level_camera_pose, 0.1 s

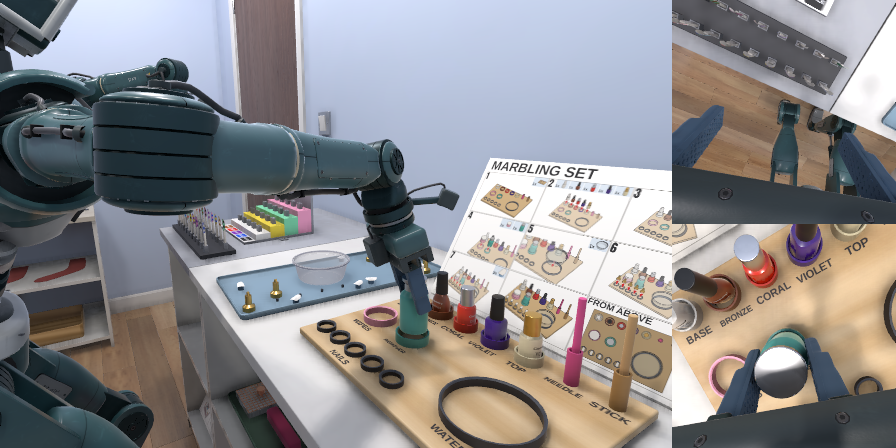R 113 251 566, 30 95 8, 27 0 -96, 40. L -410 72 1094, 0 100 0, 67 0 -74, 110. Base. Camera 335, 0 23 97, 100 1 0
R528563392530595508527500404040 L397518523500600500567500426110 B500500500

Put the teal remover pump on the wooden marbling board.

R528565392529595509527501404030
